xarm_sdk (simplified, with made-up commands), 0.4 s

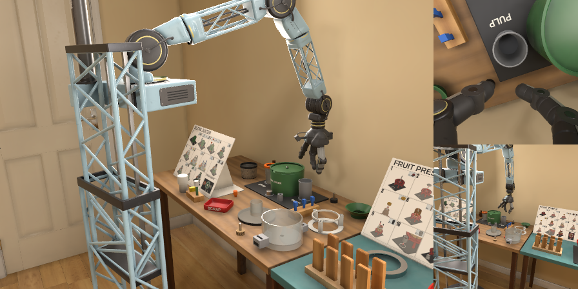R 730 -227 155, 1 2 -100, 58 82 2, 29, tips 0 -28 175, 30 124 158, 0 24 177, -30 124 157. Camera -668 -1169 707, 64 73 -25, 74 -67 -5
arm.set_servo_cartesian([729.8, -226.9, 155.4, 178.8, -0.3, 144.7])
arm.set_gripper_position(160)
arm.move_thumb(0.0, -28.3, 175.4)
arm.move_index(30.3, 123.9, 157.6)
arm.move_middle(0.0, 23.7, 177.3)
arm.move_ring(-30.3, 124.1, 157.4)

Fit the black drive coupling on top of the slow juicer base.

arm.set_servo_cartesian([760.4, -295.6, 99.3, 178.8, -0.1, 151.6])
arm.set_gripper_position(178)
arm.move_thumb(0.0, -28.0, 175.5)
arm.move_index(30.3, 124.2, 157.3)
arm.move_middle(0.0, 26.8, 178.2)
arm.move_ring(-30.3, 124.9, 157.4)
